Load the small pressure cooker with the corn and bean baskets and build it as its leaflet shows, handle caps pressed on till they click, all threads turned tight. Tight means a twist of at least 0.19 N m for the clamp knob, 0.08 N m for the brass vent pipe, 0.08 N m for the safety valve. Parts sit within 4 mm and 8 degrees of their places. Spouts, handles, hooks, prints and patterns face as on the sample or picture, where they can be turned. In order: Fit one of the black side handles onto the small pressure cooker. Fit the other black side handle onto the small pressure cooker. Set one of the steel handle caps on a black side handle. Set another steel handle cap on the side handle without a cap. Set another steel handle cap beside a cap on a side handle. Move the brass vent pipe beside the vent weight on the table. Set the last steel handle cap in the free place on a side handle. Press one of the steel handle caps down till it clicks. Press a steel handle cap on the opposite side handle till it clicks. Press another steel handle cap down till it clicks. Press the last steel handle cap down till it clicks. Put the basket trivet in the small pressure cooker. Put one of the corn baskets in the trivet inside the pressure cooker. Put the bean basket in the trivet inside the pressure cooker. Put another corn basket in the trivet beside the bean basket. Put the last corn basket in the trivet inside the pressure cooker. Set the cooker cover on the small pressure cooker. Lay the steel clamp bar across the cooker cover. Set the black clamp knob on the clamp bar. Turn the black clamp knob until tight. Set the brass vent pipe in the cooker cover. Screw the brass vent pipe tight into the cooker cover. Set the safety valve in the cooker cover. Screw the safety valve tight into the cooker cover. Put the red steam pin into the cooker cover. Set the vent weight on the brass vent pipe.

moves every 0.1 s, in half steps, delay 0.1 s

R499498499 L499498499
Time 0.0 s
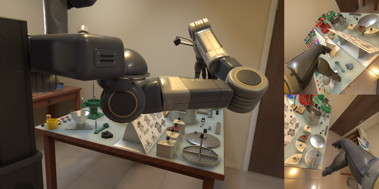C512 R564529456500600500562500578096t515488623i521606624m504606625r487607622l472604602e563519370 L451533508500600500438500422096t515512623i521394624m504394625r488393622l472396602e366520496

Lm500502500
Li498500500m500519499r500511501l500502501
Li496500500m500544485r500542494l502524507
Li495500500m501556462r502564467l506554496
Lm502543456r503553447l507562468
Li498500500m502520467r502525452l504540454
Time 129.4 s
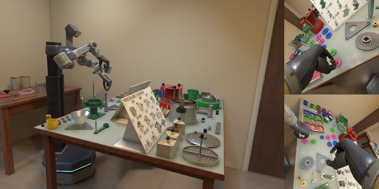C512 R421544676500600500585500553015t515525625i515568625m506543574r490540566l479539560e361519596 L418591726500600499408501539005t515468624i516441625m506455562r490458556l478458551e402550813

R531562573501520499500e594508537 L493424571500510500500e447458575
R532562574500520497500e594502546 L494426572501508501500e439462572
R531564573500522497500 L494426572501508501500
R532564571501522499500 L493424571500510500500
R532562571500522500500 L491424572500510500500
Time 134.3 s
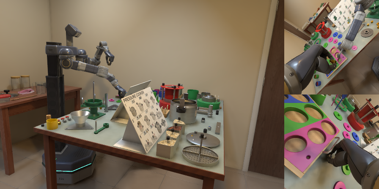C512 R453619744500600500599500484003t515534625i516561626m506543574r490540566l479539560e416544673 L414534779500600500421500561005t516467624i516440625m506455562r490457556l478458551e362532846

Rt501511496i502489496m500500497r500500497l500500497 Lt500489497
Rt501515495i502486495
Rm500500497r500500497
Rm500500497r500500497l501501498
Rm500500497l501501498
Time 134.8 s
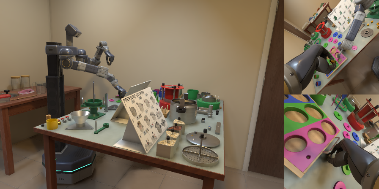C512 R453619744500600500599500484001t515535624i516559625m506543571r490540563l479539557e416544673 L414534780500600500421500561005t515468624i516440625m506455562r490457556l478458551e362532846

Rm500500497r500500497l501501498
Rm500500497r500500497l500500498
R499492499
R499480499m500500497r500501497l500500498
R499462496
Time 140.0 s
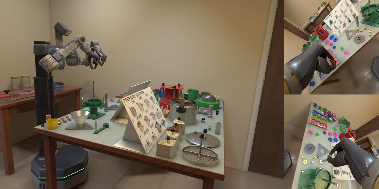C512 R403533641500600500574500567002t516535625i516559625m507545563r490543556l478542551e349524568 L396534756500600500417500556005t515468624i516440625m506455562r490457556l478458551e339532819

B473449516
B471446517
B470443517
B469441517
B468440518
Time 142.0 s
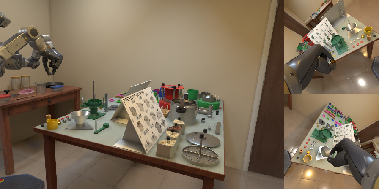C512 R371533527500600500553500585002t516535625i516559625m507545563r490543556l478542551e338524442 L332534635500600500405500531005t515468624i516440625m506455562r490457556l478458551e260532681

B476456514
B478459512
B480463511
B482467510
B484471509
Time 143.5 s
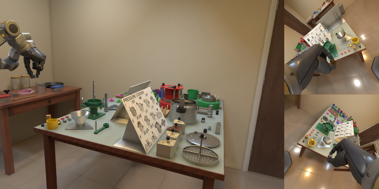C512 R367533493500600500545500589002t515535625i516559625m507545563r490543556l478542551e343524404 L319534597500600500403501522005t515468624i516440625m506455562r490457556l478458551e244532635

B507475513
B507470516
B509466519
Lt502488496i502511497 B510462522
B512458524
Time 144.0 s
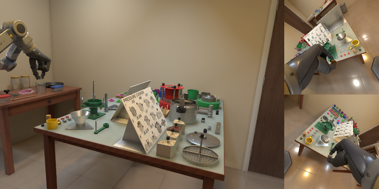C512 R378533486500600500540500591002t515535625i516559625m507545563r490543556l478542551e358524398 L324534588500600500401500517005t515468624i516440625m506455562r490457556l478458551e246532623

B513453526
B514449528
B515446531
B516443533
B516440534
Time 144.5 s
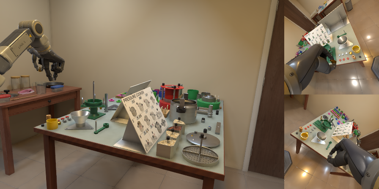C512 R398533478500600500530500595002t515535625i516559625m507545563r490543556l478542551e388524388 L333534574500600500400500507005t516467623i516440626m506455562r490457556l478458551e252532600

B517437535
B519435537
B519434538
B519433538
B520431539
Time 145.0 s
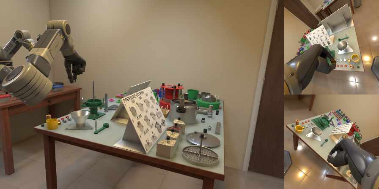C512 R425533471500600500517500599002t515535625i516559625m507545563r490543556l478542551e428524380 L348534556500600500400500492005t516467623i516440626m506455562r490457556l478458551e264532571

B520430539
B519431539
B519432539
B520432539
B520433538
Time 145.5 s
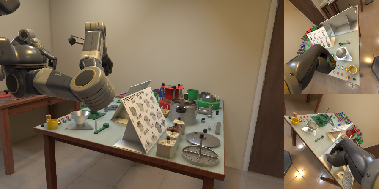C512 R456533467500600500502500600002t515535625i516559625m507545563r490543556l478542551e472524378 L367534539500600500403500477005t516467623i516440626m506455562r490457556l478458551e281532541

B519434537
Rt502513496 B517436536
B517439535
B516442533
B515445531
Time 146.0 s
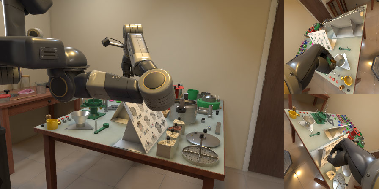C512 R485533468500600500487500599002t515535625i516559625m507545563r490543556l478542551e514524382 L387534527500600500407500464005t516467623i516440626m506455562r490457556l478458551e302532516

B514449529
B514452527
B512456525
B510460523
Lt501490497i502512496 B509465520
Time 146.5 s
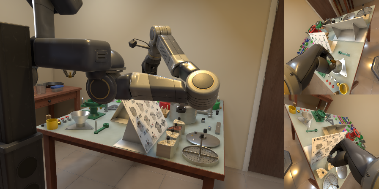C512 R508533472500600500476500597002t516535625i516559625m507545563r490543556l478542551e546524389 L403534519500600500411500454005t516467623i516440626m506455562r490457556l478458551e320532499

B508470517
B507475514
B505480511
B504485508
B503490506
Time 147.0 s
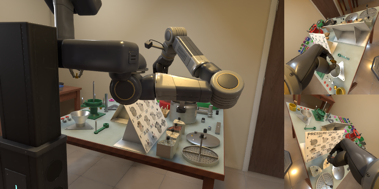C512 R520533475500600500470500595002t516535625i516559625m507545563r490543556l478542551e563524395 L412534515500600500415500448005t516467623i517440626m506455562r490457556l478458551e331532490

hold
B499497502
B498494503
B497488507
B495482510
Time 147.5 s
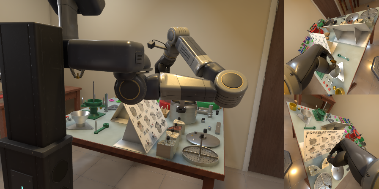C512 R522533475500600500469500595002t516535625i516559625m507545563r490543556l478542551e567524396 L413534514501600500415500447005t516467623i517440626m506455562r490457556l478458551e333532488

B494476513
B493470516
B492466519
B491462522
B490457524
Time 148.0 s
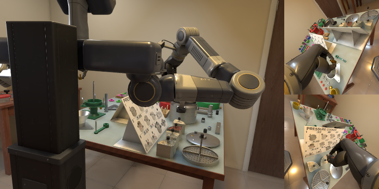C512 R531533472500600500464500593002t516535625i516559625m507545563r490543556l478542551e580524395 L420534505500600500418500442005t516467623i517440626m506455562r490457556l478458551e341532474

B489453527
B488449529
B487445531
B486441533
B486439535
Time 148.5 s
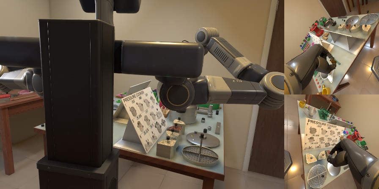C512 R549533466500600500453500588002t516535625i516559625m507545563r490543556l478542551e610524396 L435534486501600500426500433005t516467623i517440626m506455562r490457556l478458551e363532443

B486436536
B485434537
B485432538
B485431539
B485431539
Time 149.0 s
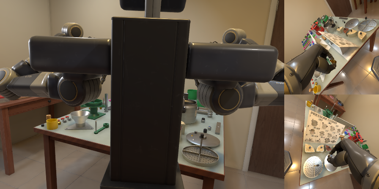C512 R569533463500600500442500581002t516535625i516559625m507545563r490543556l478542551e636524401 L454534468500600500435500424005t516467623i517440626m506455562r490457556l478458551e385532419

B484430539
B484430540
B485431540
Lt502490497 B485432539
B485433537
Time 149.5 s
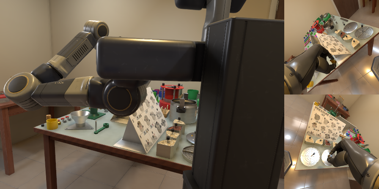C512 R594533462500600500430500571002t516535625i516559625m507545563r490543556l478542551e669524412 L480534449500600500448500415005t516467623i517440626m506455562r490457556l478458551e419532390

B485435536
B486437535
B486440534
B487443533
Rt500514496 B488446531
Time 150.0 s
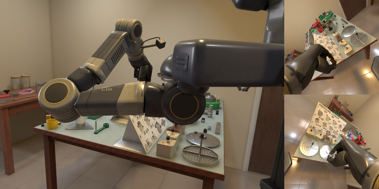C512 R617533466500600500421500561002t516535625i516559625m507545563r490543556l478542551e698524425 L506534437500600500460500408005t517467623i517440626m506455562r490457556l478458551e453532370

B488450528
B489455526
B490459523
B491463521
B492468518
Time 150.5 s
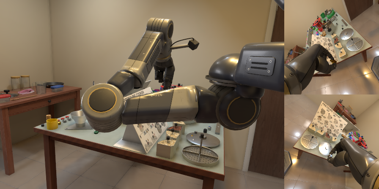C512 R634533470500600500415500552002t515535625i516559625m507545563r490543556l478542551e719524439 L526534429500600500470500405005t517467623i517440626m506455562r490457556l478458551e481532357

B494474515
B495479512
B496484509
B497489506
hold
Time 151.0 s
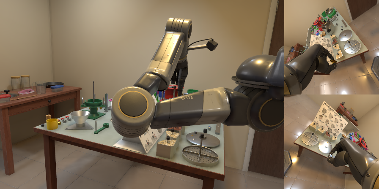C512 R642533473500600500412500547002t515535625i516559625m507545563r490543556l478542551e728524447 L536534427500600500476500403005t517467623i517440626m506455562r490457556l478458551e496532352

hold
hold
hold
hold
Li501513495
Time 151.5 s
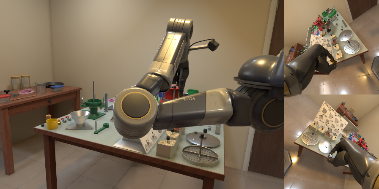C512 R642533473500600500412500547002t515535625i516559625m507545563r490543556l478542551e729524447 L537534426500600500476500403005t517467623i517440626m506455562r490457556l478458551e497532351

Rt502514495i502487496
hold
hold
hold
B501497502
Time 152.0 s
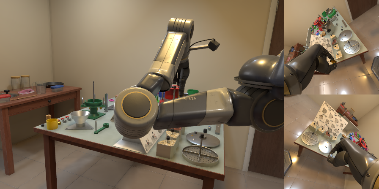C512 R642533473500600500412500547001t515536624i515560626m507545563r490543556l478542551e729524447 L537534426500600500476500403005t517468624i516441625m506455562r490457556l478458551e497532351

B503492505
B505486507
B506481510
Rt501512496 B508477513
B510472516
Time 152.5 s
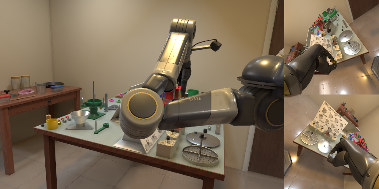C512 R644533477500600500411500545001t515536624i515560626m507545563r490543556l478542551e732524453 L540534428500600500478501402005t517468624i516441625m506455562r490457556l478458551e502532353

B511468518
B513464520
B515459522
B516455525
Lt500489497i502511496 B517452527
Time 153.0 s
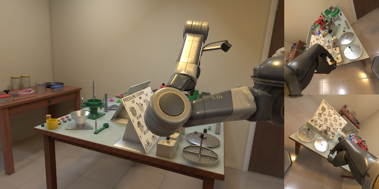C512 R650533492500600500408500538001t515536624i515560626m507545563r490543556l478542551e739524475 L549534435500600501485501401005t517468624i516441625m506455562r490457556l478458551e517532357

B519449529
B520445531
B521442533
B522440534
B523438535
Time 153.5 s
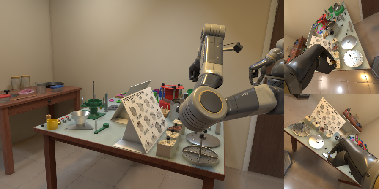C512 R657533516500600500404500527001t515536624i515560626m507545563r490543556l478542551e748524510 L564534448500600500497500400005t516468624i516441625m506455562r490457556l478458551e541532367

B524436536
B524435536
B525434537
B525432538
B525432539
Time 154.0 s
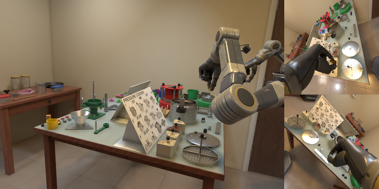C512 R662533547500600500401500513001t515536624i515560626m507545563r490543556l478542551e753524553 L579534467500600500511500401005t516468624i516441625m506455562r490457556l478458551e568532383

B525432538
B525433538
B525433538
B525434537
B524436536
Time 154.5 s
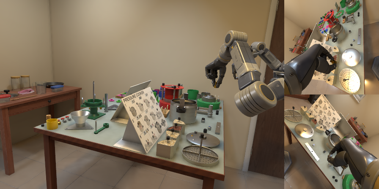C512 R662533580500600500400500498001t515536624i515560626m507545563r490543556l478542551e751524599 L593534488500600500526500403005t516468624i516441625m506455562r490457556l478458551e593532403

B523438535
B522439534
B521442533
B520445531
B519448529
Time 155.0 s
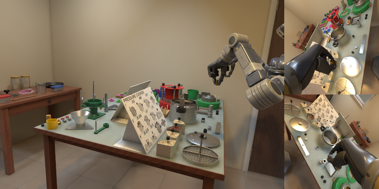C512 R658533610500600500401500485001t515536624i515560626m507545563r490543556l478542551e744524640 L602534509500600500539500408005t516468624i516441625m506455562r490457556l478458551e614532425

Rt501512496i503485495 B518451527
B517454525
B515458523
B513463521
B511467519
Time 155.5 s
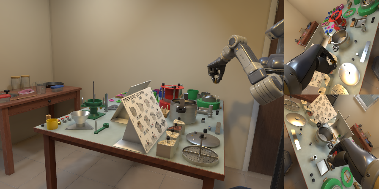C512 R652533634500600500403500474002t515536624i517560626m506545563r490543556l478542551e733524676 L607534528500600500549500413005t516468624i516441625m506455562r490457556l478458551e630532447

B510471516
B509476514
B507481511
B505486508
B503491505
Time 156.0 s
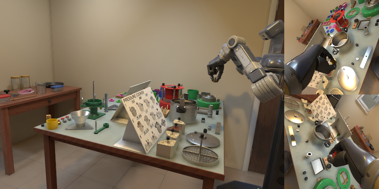C512 R648533644500600500405500469002t515536624i517560626m506545563r490543556l478542551e727524688 L609534536500600500553500415005t516468624i516441625m506455562r490457556l478458551e635532455

B501496503
hold
hold
hold
hold
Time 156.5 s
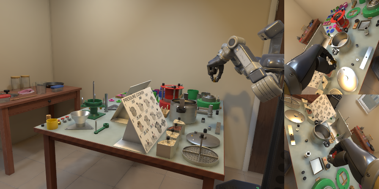C512 R647533646500600500405500468002t515536624i517560626m506545563r490543556l478542551e726524691 L609534537500600500554500416005t516468624i516441625m506455562r490457556l478458551e636532456

hold
hold
hold
hold
B502500500
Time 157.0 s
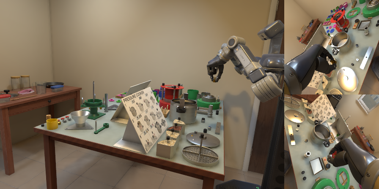C512 R647533646500600500405500468002t515536624i517560626m506545563r490543556l478542551e726524691 L609534537500600500554500416005t516468624i516441625m506455562r490457556l478458551e636532456

Rt502512496i501486495 B508502499
B516503497
B518503497
B511502498
hold
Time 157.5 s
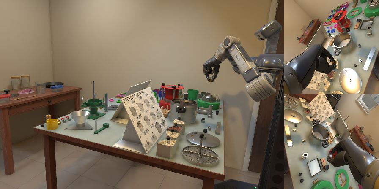C512 R641533647500600500405500469002t516535625i516559626m507545563r490543556l478542551e721524692 L602534539500600500553500415005t516468624i516441625m506455562r490457556l478458551e630532458

hold
hold
hold
hold
hold
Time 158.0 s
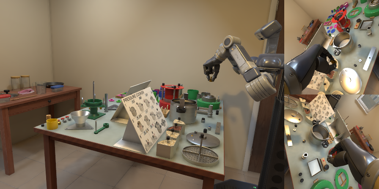C512 R643533647500600500405500469002t516535625i516559626m507545563r490543556l478542551e721524692 L603533539500600500553501415005t516468624i516441625m506455562r490457556l478458551e629532458

Lt500488496i501510497
hold
hold
R504486499 L506510506
R499478499 L505526514
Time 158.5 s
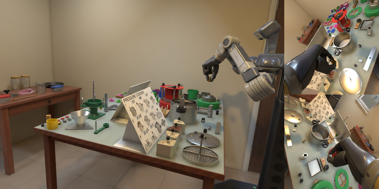C512 R642533647500600500405500469002t516535625i516559626m507545563r490543556l478542551e721524692 L603534539500600500553500415005t515467623i516440625m506455562r490457556l478458551e629532458

R486482497 L508546523
R476496495500502500500 L515564533
R463522491500504500500 L519578540499500499500e497538506
R449544488500504500500 L520586544
R437560486500504500500e457510505 L519588546
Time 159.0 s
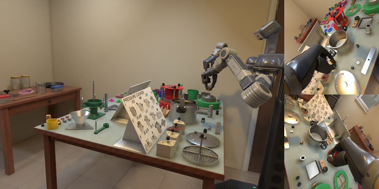C512 R635534646500600500404500470002t516535625i516559626m507545563r490543556l478542551e716521692 L606551548501600499553499415005t515467623i516440625m506455562r490457556l478458551e628540460

R428568486500506503500e452512502 L519588546
R425572483500506503500e445516500 L519586546500500500500
R425572483501506501500 L520586544
R425572483501506501500 L520588544500500500500
R425570483500506503500 L519588546
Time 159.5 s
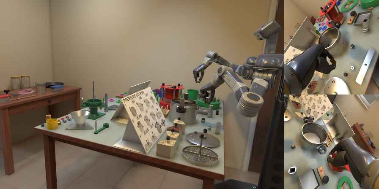C512 R614553642501600500403501475002t516535625i516559626m507545563r490543556l478542551e701525693 L611576561502600499553498415005t515467623i516440625m506455562r490457556l478458551e626552465

R425572483500506503500 L519588546500500500500
R427570484501506501500t500513496e438524484 L517586544e499544531
R434564486500506500500e442520483 L517582541e502540531
R442556486e451524483 L516578537500500500500e505540531
R456548489500504503500e464524485 L513568531e506536527
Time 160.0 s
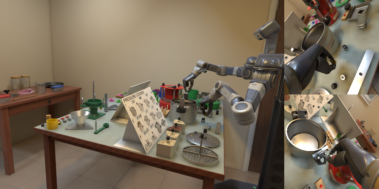C512 R594572637501600500402501480002t516535625i516559626m507545563r490543556l478542551e684531689 L615600573503600498553497415005t515467623i516440625m506455562r490457556l478458551e625566474

R472542494 L509556521e509528519
R489534497 L507542510e511516509
R499526499 L504530502
R501516499 L501516499
hold
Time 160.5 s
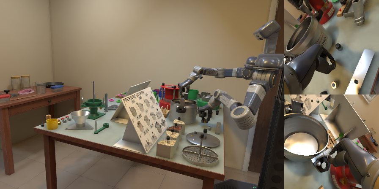C512 R588582636500600500402500481002t516535625i516559626m507545563r490543556l478542551e678537687 L617613577503600498553497415005t515467623i516440625m506455562r490457556l478458551e628572478

Lt502490497i502512496
hold
hold
hold
L501498499
